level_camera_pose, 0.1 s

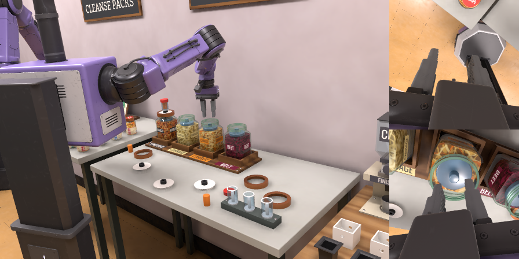R 27 408 1483, 0 100 0, 96 0 -27, 32. L -634 331 1508, 0 100 0, 94 0 -34, 46. Base. Camera 593, -3 30 95, 100 9 0
R507602621500600500596500473032 L341583627500600500594500466046 B500500500

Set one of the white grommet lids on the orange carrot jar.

B501500486
